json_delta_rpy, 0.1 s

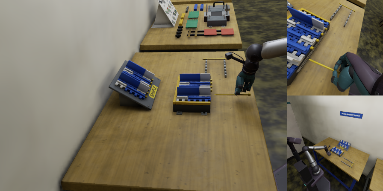R 481 104 38, 26 33 -91, -2 -94 -35, 0, tips 17 37 106, 19 53 108, 7 44 67, -10 41 60, -21 40 55. Base. Camera 595 1514 766, 20 -87 -45, -98 -18 -8

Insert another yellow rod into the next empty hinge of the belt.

{"arm": {"position": {"x": 4.7, "y": 0.0, "z": 0.1}}}
